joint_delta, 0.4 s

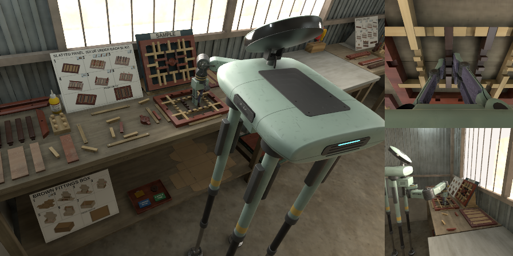R joints 57 100 -79 126 -76 93 -121, 605 49 27, 1 0 -100, -19 98 0, 18. Torso joints 578. Base. Camera -547 612 861, 70 -34 -63, -35 -93 11

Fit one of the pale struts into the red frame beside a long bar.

R501504508499505503500511 B500500500
